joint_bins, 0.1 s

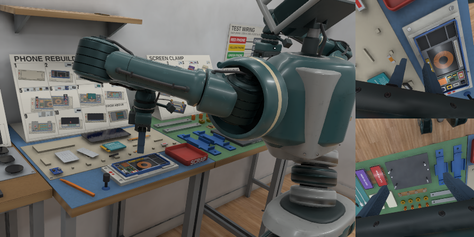R joints 126 68 -91 124 -60 108 -119, 312 -272 271, 0 0 -100, 0 100 0, 110. L joints 105 49 -117 116 -88 72 -64, 403 204 42, -1 1 -100, -79 62 2, 33. Torso joints 366. Base. Camera -346 793 460, 68 -67 -31, -67 -73 11

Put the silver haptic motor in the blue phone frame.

128 128 128 128 128 128 128 255 125 114 132 121 130 128 108 77 128 128 128 128
